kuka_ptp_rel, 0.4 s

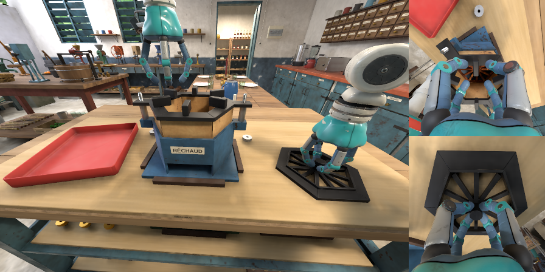R joints 70 56 -85 102 81 -70 -107, 442 -248 33, 0 0 -100, -98 21 0, 15, tips 0 -16 120, 14 0 120, 0 12 120, -14 0 120. L joints 84 37 -64 81 -91 98 77, 513 131 215, 0 1 -100, 96 29 0, 45, tips 0 29 123, 30 0 123, 0 -29 123, -30 0 123. Torso joints 504. Base. Head 6 32. Camera 166 9 270, 85 8 -52, 10 -100 0

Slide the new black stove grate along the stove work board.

R: PTP_REL {A1 1.45, A2 1.19, A3 0.94, A4 1.57, A5 1.47, A6 -1.61, A7 0.30}
R: GRIP(0.0)
R: SET_thumb({thumb_x 0.0, thumb_y 1.1, thumb_z -1.7})
R: SET_index({index_x -0.4, index_y 0.0, index_z -1.7})
R: SET_middle({middle_x 0.0, middle_y -0.6, middle_z -1.5})
R: SET_ring({ring_x 1.4, ring_y 0.0, ring_z -1.4})
L: PTP_REL {A1 -0.05, A2 0.16, A3 0.04, A4 0.31, A5 0.02, A6 -0.01, A7 0.14}
L: GRIP(45.0)
